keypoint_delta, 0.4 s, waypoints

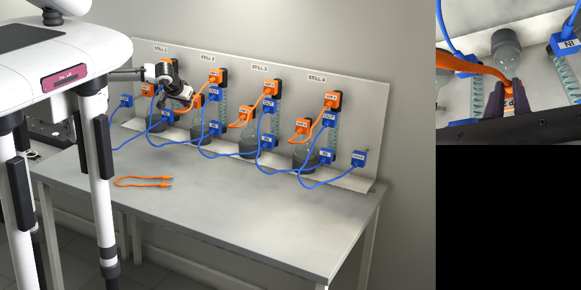R -107 803 1965, 34 75 56, -85 0 52, 14. Base. Camera 999, 0 44 90, 100 -1 0

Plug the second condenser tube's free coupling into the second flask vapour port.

R511502511482499511507497496 B500500500
